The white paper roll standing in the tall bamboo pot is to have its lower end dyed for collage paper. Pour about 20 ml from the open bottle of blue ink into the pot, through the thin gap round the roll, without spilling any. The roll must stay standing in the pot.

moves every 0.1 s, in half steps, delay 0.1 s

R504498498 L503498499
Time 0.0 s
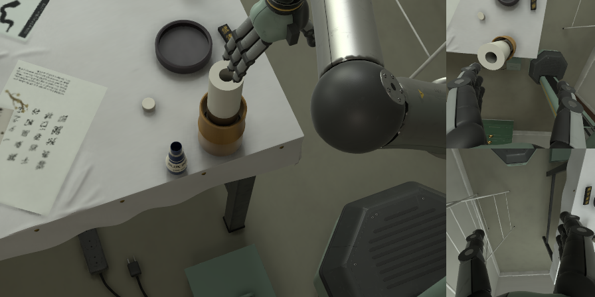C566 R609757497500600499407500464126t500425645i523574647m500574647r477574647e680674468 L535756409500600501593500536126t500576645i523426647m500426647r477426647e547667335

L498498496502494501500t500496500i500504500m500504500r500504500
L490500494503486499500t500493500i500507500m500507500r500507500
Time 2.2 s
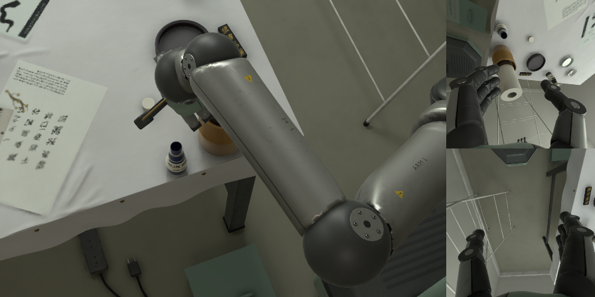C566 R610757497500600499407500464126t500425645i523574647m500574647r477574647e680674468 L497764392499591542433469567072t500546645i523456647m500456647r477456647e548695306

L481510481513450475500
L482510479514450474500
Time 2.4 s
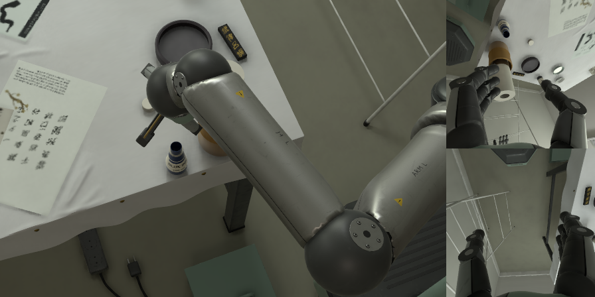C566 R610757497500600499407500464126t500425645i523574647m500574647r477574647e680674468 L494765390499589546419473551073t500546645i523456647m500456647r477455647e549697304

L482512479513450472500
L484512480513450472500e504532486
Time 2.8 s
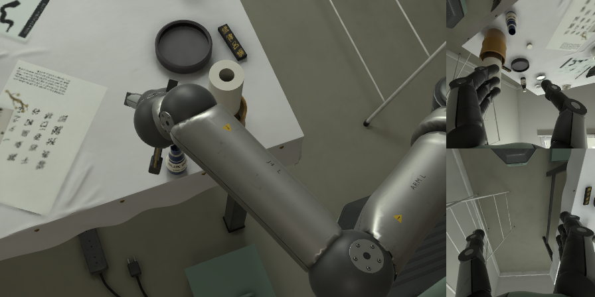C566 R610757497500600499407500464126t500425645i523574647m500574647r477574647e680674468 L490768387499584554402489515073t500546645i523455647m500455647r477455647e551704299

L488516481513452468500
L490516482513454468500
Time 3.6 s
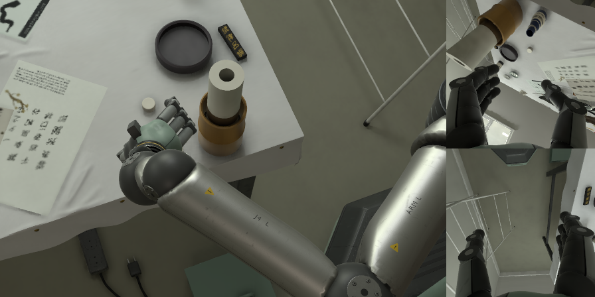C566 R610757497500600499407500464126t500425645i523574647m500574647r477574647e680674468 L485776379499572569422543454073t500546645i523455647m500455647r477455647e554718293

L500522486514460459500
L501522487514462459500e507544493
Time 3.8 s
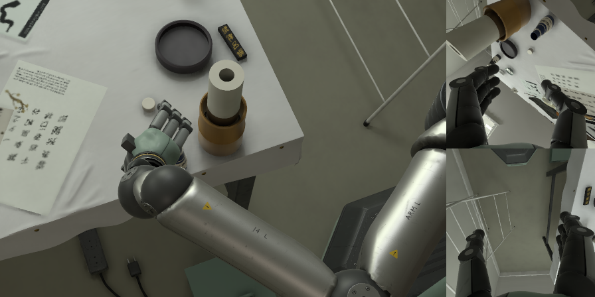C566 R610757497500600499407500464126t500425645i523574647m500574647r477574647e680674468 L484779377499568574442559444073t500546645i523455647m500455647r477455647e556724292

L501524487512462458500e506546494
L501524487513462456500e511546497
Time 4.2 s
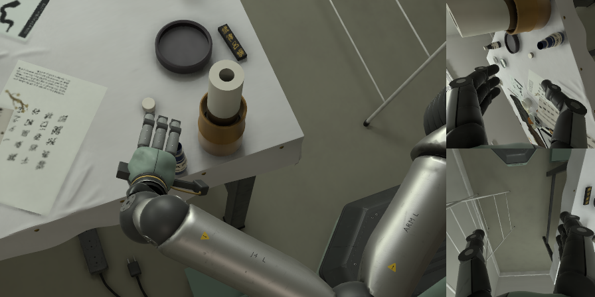C566 R610757497500600499407500464126t500425645i523574647m500574647r477574647e680674468 L484784375498561579477577440073t500546645i523455647m500455647r477455647e558732291

R503500499 L508528491513468454500
L508528491513468454500
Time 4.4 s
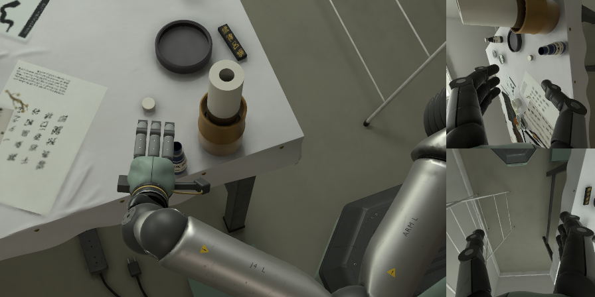C566 R610757497500600499407500464126t500425645i523574647m500574647r477574647e680674468 L484787374498557582498582442073t500546645i523455647m500455647r477455647e559736290

L508530491514468452500
L510532492514470452500
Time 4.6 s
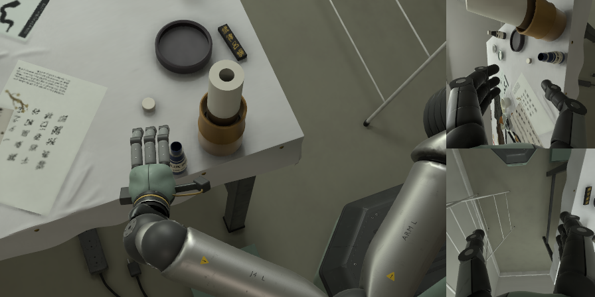C566 R609757497500600499407500464126t500425645i523574647m500574647r477574647e680674468 L485791373498554584519583448073t500546645i523455647m500455647r477455647e560741290

L511534493514472452500
L510532495512474451500
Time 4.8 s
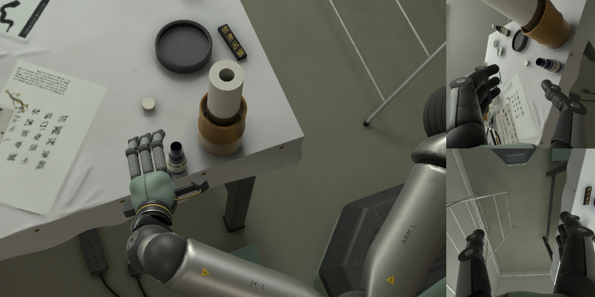C566 R609757497500600499407500464126t500425645i523574647m500574647r477574647e680674468 L486794373498549587540580456073t500546645i523455647m500455647r477455647e562745291

L512534496512474451500
L514536497512474451500e511552512
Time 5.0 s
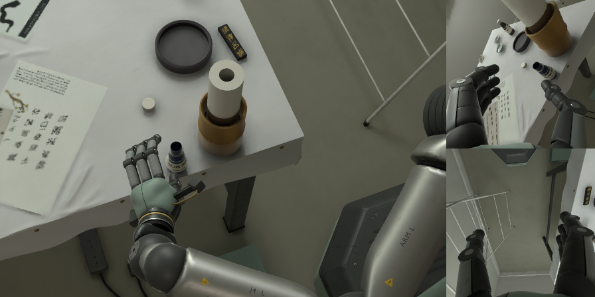C566 R610757497500600499407500464126t500425645i523574647m500574647r477574647e680674468 L487798372498545589559573464073t500546645i523455647m500455647r477455647e563750291

L515538498513476449500
L517540499513478449500
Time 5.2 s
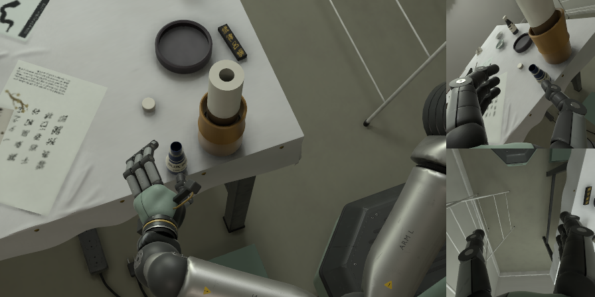C566 R610757497500600499407500464126t500425645i523574647m500574647r477574647e680674468 L488802372497541591575561474073t500546645i523455647m500455647r477455647e564755293

L516540501513480449500
L516538501514482452500
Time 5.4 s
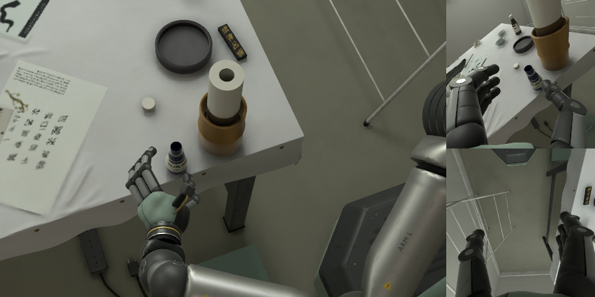C566 R609757497500600499407500464126t500425645i523574647m500574647r477574647e680674468 L490807372498537593587546484073t500546645i523455647m500455647r477455647e565760294

L516534501511484457500
L515530502510488461500
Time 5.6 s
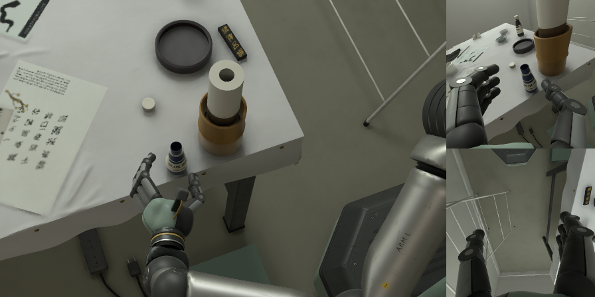C566 R609757497500600499407500464126t500425645i523574647m500574647r477574647e680674468 L491812372497533595595531492073t500546645i523455647m500455647r477455647e566764296

L514526504509490468500
L512524503506490471500
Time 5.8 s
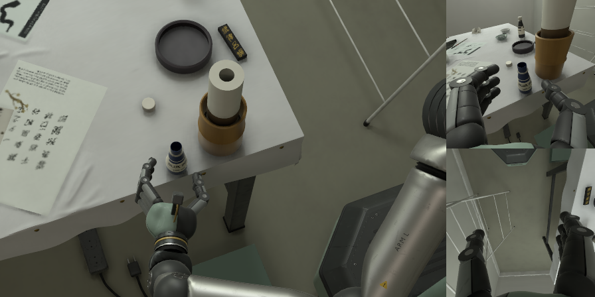C566 R610757497500600499407500464126t500425645i523574647m500574647r477574647e680674468 L492815373498529596598517497073t500546645i523455647m500455647r477455647e567768297

L511520502505492477500
L509514501503496483500
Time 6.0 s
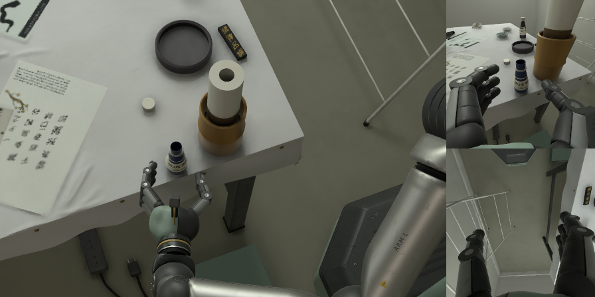C566 R609757497500600499407500464126t500425645i523574647m500574647r477574647e680674468 L493818373497527596600507501073t500546645i523455647m500455647r477455647e567770299

L506508499502498489500
hold
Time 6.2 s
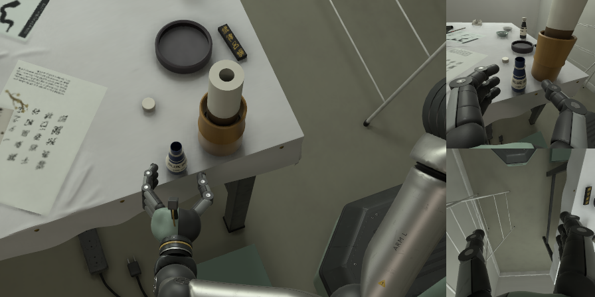C566 R610757497500600499407500464126t500425645i523574647m500574647r477574647e680674468 L494819373498526596600501502073t500546645i523455647m500455647r477455647e567771299

hold
L503496499
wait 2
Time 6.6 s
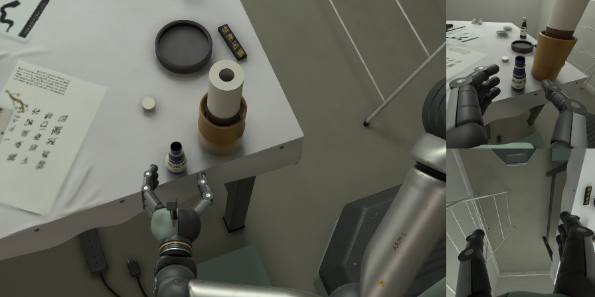C566 R609757497500600499407500464126t500425645i523574647m500574647r477574647e680674468 L494819373498526597600500502073t500546645i523455647m500455647r477455647e567772300

L504494498
hold
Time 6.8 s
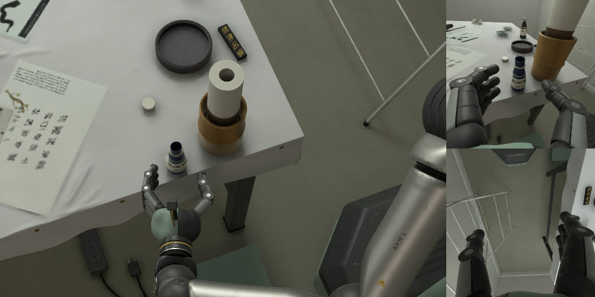C566 R610757497500600499407500464126t500425645i523574647m500574647r477574647e680674468 L494819373498526597600500502073t500546645i523455647m500455647r477455647e567772300

hold
hold
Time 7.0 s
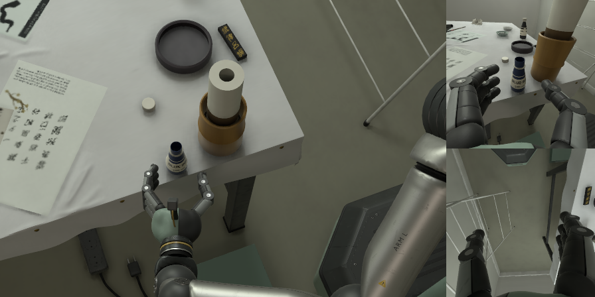C566 R609757497500600499407500464126t500425645i523574647m500574647r477574647e680674468 L494819373498526596600500503073t500546645i523455647m500455647r477455647e568772299

L502504504t500497500i500503500m500503500r500503500
L503510511t500495500i500505500m500505500r500505500
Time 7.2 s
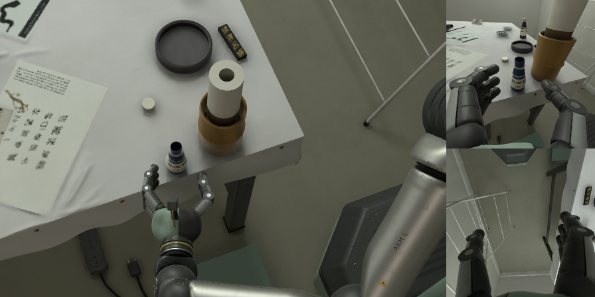C566 R610757497500600499407500464126t500425645i523574647m500574647r477574647e680674468 L494819373498526596600500503073t500546645i523455647m500455647r477455647e568772299

L500518519
L499522523t500495500i500505500m500505500r500505500
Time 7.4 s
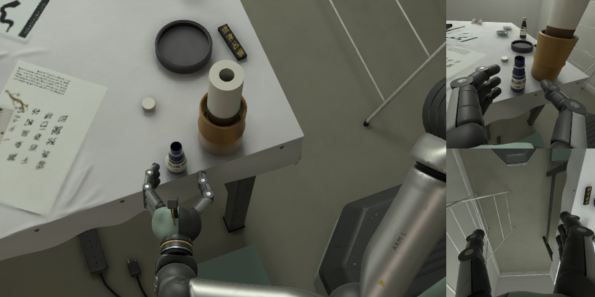C566 R610757497500600499407500464126t500425645i523574647m500574647r477574647e680674468 L494821375498526597600500502068t500544645i523458647m500458647r477458647e567772300

L498524525i500502500m500502500r500502500
L501522529t500489498i500506499m500506499r500506499
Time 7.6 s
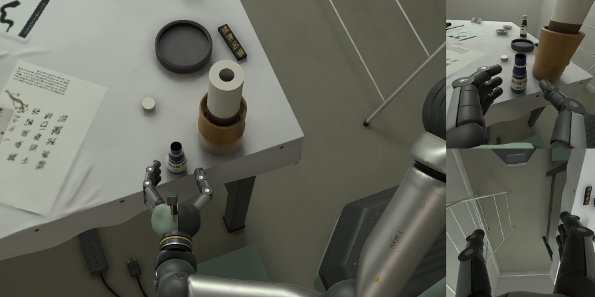C566 R609757497500600499407500464126t500425645i523574647m500574647r477574647e680674468 L494824377498526597600500502063t500542645i523461647m500461647r477461647e566774302

L501516529t500498500i500501500m500501500r500501500
L501512529t500493499i500504500m500504500r500504500
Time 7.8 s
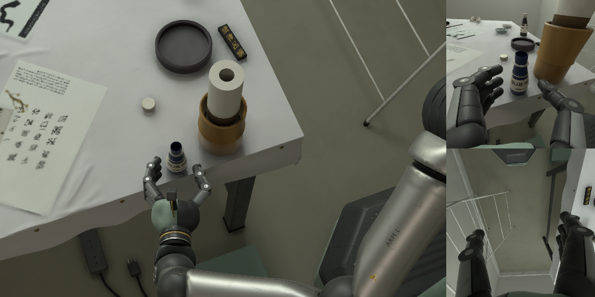C566 R609757497500600499407500464126t500425645i523574647m500574647r477574647e680674468 L494827382498526597600500502055t500536644i523463646m500463646r477463646e565776304

L501508524t500503500i500499500m500499500r500499500
L502506520t500503500i500499500m500499500r500499500
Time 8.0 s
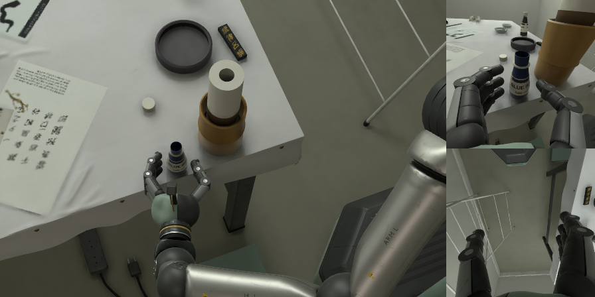C566 R609757497500600499407500464126t500425645i523574647m500574647r477574647e680674468 L493828384498526597600500502055t500536644i523464647m500464647r477464647e565777305

L502502515
L501502513
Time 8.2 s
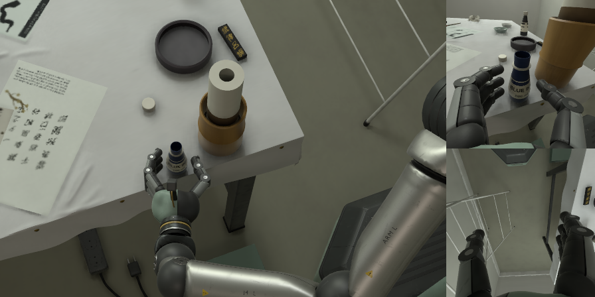C566 R609757497500600499407500464126t500425645i523574647m500574647r477574647e680674468 L493828386498526597600500502057t500538644i523463646m500463646r477463646e565778306

hold
hold
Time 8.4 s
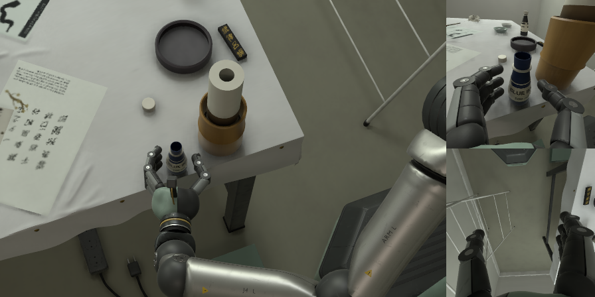C566 R609757497500600499407500464126t500425645i523574647m500574647r477574647e680674468 L493829387498526597600500503059t500539645i523463646m500463646r477463646e565779307

hold
Lt500497500i500503500m500503500r500503500
Lt500495500i500505500m500505500r500505500
hold
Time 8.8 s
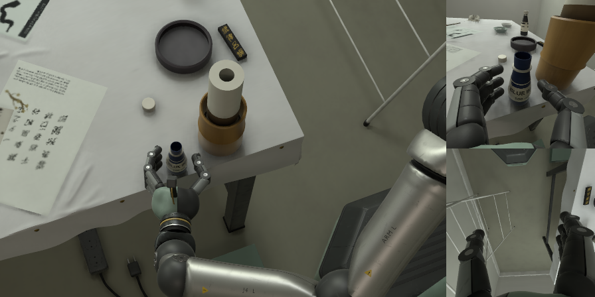C566 R610757497500600499407500464126t500425645i523574647m500574647r477574647e680674468 L493829387498526596600500503057t500538645i523463646m500463646r477463646e565779307

Lt500495500i500505500m500505500r500505500
Lt500495500i500505500m500505500r500505500
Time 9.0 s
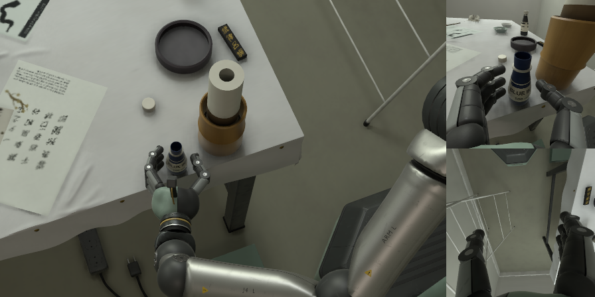C566 R610757497500600499407500464126t500425645i523574647m500574647r477574647e680674468 L493829387498526596600500503051t500536645i523466646m500466646r477466646e565779307

Li500505500m500505500r500505500
Lt500495500i500505500m500505500r500505500
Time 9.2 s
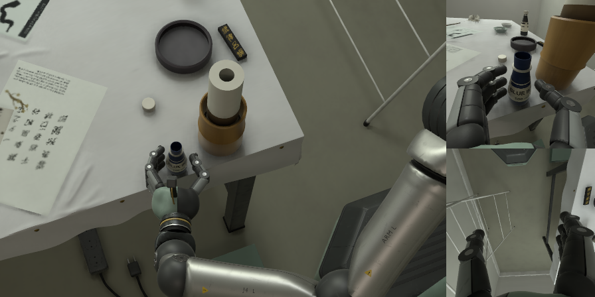C566 R609757497500600499407500464126t500425645i523574647m500574647r477574647e680674468 L493829387498526596600500503047t500533645i523469647m500469647r477469647e565779307

Lt500496500i500505500m500505500r500505500
Lt500496500i500505500m500505500r500505500
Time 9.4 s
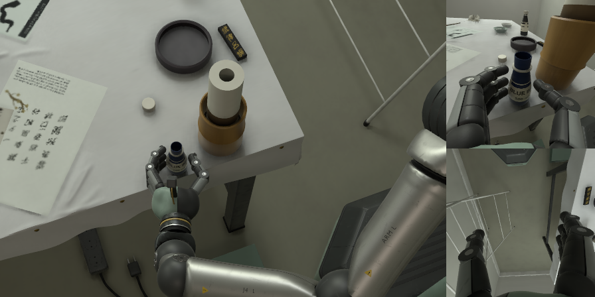C566 R609757497500600499407500464126t500425645i523574647m500574647r477574647e680674468 L493829387498526596600500503042t500531645i523472647m500472647r477471647e565779307

Lt500496500i500505500m500505500r500505500
Lt500496500i500505500m500505500r500501500
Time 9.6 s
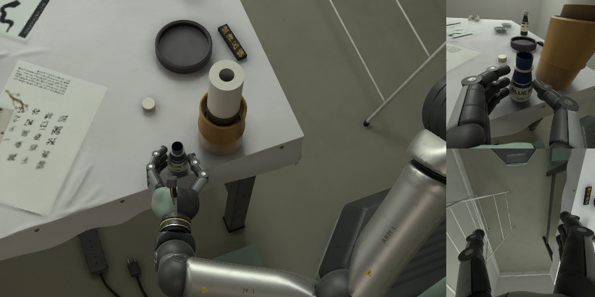C566 R609757497500600499407500464126t500425645i523574647m500574647r477574647e680674468 L493829387498526596600500503037t500529645i523475646m500475646r477474647e565779307

Lt500501500i500505500m500505500
Lt500501500i500505500m500500499r500499500
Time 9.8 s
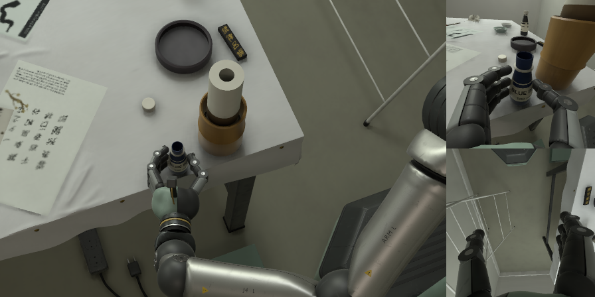C566 R609757497500600499407500464126t500425645i523574647m500574647r477574647e680674468 L493829387497526596600500503035t500529645i523477646m500476647r477474647e565779307

Li500505500m500499500
Li500505500m500499500
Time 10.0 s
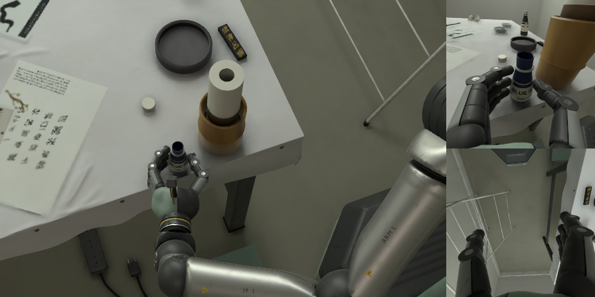C566 R609757497500600499407500464126t500425645i523574647m500574647r477574647e680674468 L493829387498526596600500503036t500530645i523480646m500477647r477474647e565779307

Li500505500
Lt500497500i500501500m500501500r500502500
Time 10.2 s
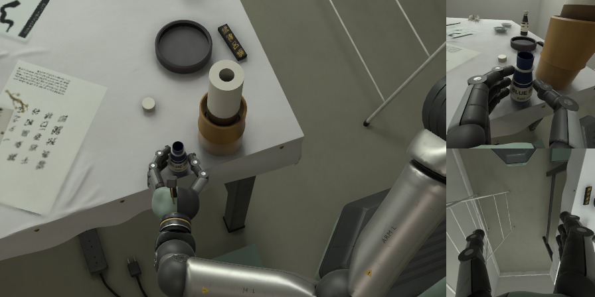C566 R609757497500600499407500464126t500425645i523574647m500574647r477574647e680674468 L493829387498526596600500503037t500530645i523482647m500476647r477473647e565779307

Lt500493498i500502499m500503499r500504499
Lt500492498m500504499
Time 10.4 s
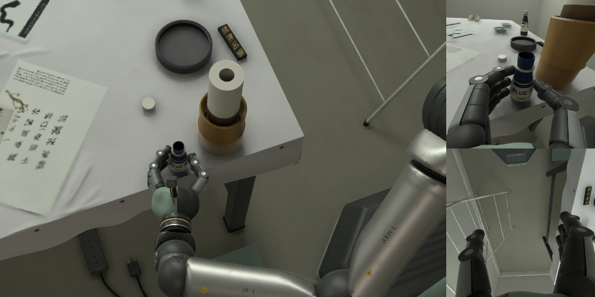C566 R610757497500600499407500464126t500425645i523574647m500574647r477574647e680674468 L493829387498526596600500503036t500530645i523482647m500476647r477474647e565779307

Lt500492498i500503498r500504499
Lt500491498i500505498m500504499r500504499
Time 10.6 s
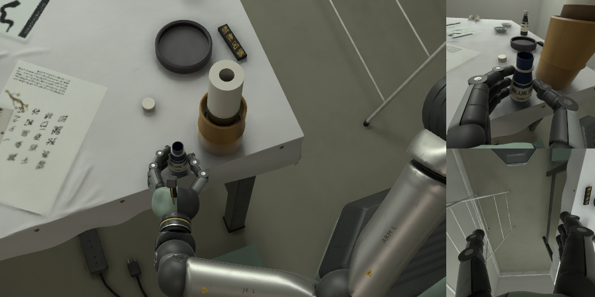C566 R609757497500600499407500464126t500425645i523574647m500574647r477574647e680674468 L493829387498526596600500503034t500528645i523482647m500477646r477475647e565779307

Lt500490498m500505499r500505499
hold
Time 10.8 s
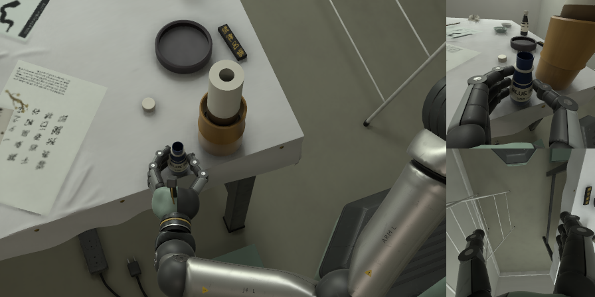C566 R610757497500600499407500464126t500425645i523574647m500574647r477574647e680674468 L493829387498526596600500503033t500528645i523482646m500477646r477475647e565779307

Li500506499r500506499
Lm500505499
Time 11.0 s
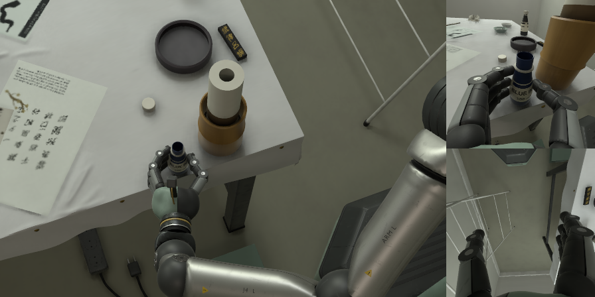C566 R610757497500600499407500464126t500425645i523574647m500574647r477574647e680674468 L493829387498526596600500503033t500528645i523482646m500477646r477475647e565779307

hold
hold
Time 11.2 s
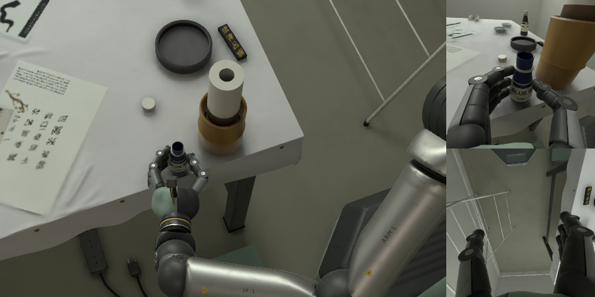C566 R609757497500600499407500464126t500425645i523574647m500574647r477574647e680674468 L493829387498526596600500503033t500528645i523483647m500477646r477475647e565779307

hold
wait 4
L503490499
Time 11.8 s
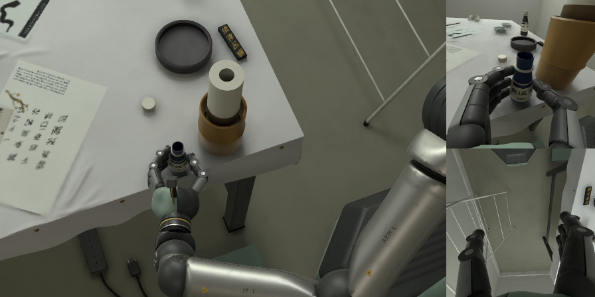C566 R609757497500600499407500464126t500425645i523574647m500574647r477574647e680674468 L493829387498526596600500503033t500528645i523483647m500477646r477475647e565779307

L502478501
L501462503501500506500
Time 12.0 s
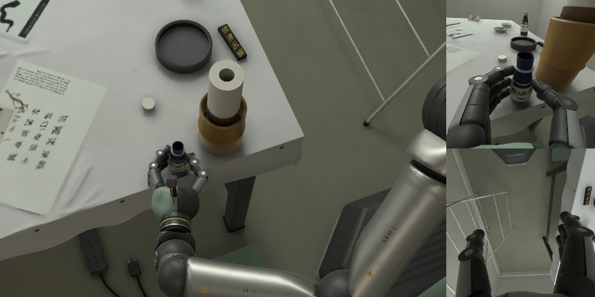C566 R609757497500600499407500464126t500425645i523574647m500574647r477574647e680674468 L493828387498526596600500503033t500528645i523483647m500477646r477475647e565779307

L498450506501502510500
L496450514501506517500t500489497i500506498m500505499
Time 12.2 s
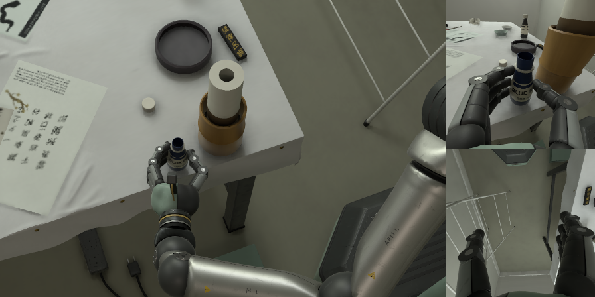C566 R609757497500600499407500464126t500425645i523574647m500574647r477574647e680674468 L493823388497526597600503502033t500528645i523483647m500477646r477475647e566778306

L492458521503510525500t500487496m500506498r500507498
L488466523502510530500t500486496i500507497m500507498r500508498
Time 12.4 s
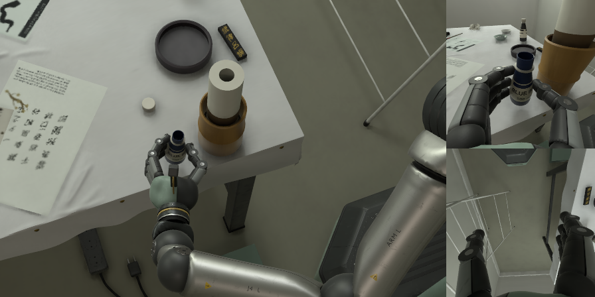C566 R610757497500600499407500464126t500425645i523574647m500574647r477574647e680674468 L492818390498526597599510499033t500528645i523483647m500477646r477475647e566778305

L487472525502510530500t500485496i500508497
L488472526504510531500
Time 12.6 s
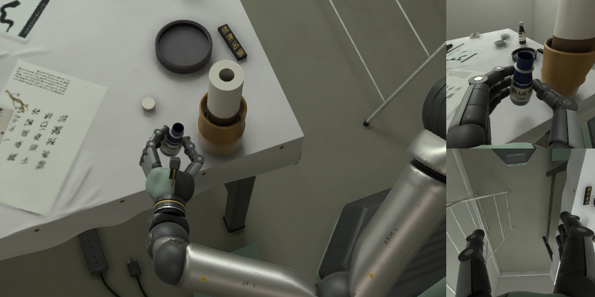C566 R609757497500600499407500464126t500425645i523574647m500574647r477574647e680674468 L491815392499525597598521496032t500528645i523483646m500478646r477475647e564776305

L488472526503510533500
L491474525503510533500
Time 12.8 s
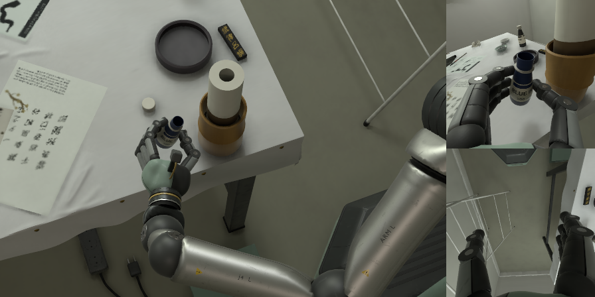C566 R609757497500600499407500464126t500425645i523574647m500574647r477574647e680674468 L488812396500523597593536491032t500528645i523483646m500478646r477475647e561775306

L495476523503508533500
L498478518504506535500
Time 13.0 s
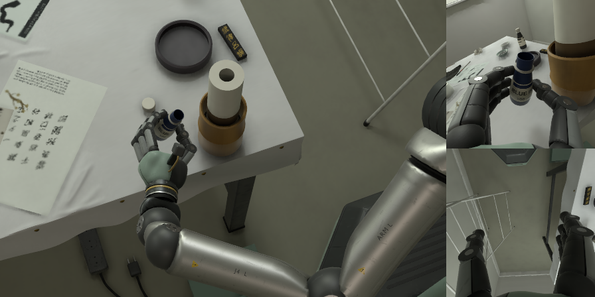C566 R609757497500600499407500464126t500425645i523574647m500574647r477574647e680674468 L488810398501523597589544489032t500528645i523483646m500478646r477475647e560774306

L504482512505504534500e508508503
L511486509506502532500
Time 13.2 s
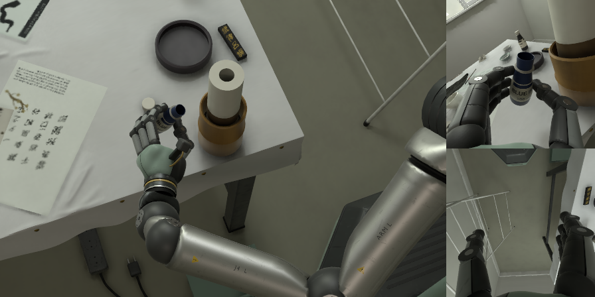C566 R609757497500600499407500464126t500425645i523574647m500574647r477574647e680674468 L487808400500522598582556488032t500528645i523483646m500478646r477475647e559774306

L514490509506500532500
L515492507504500531500
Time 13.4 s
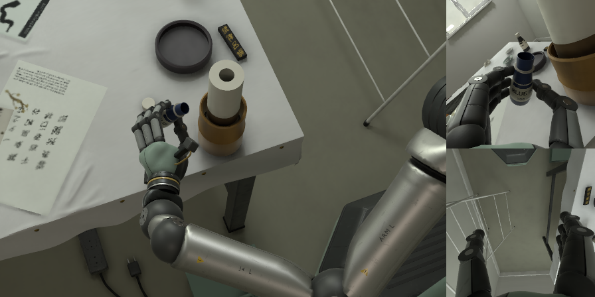C566 R609757497500600499407500464126t500425645i523574647m500574647r477574647e680674468 L488807401498520598575565489032t500528645i523483646m500478646r477475647e561775306

L514492504505500529500
L512492503506500525500
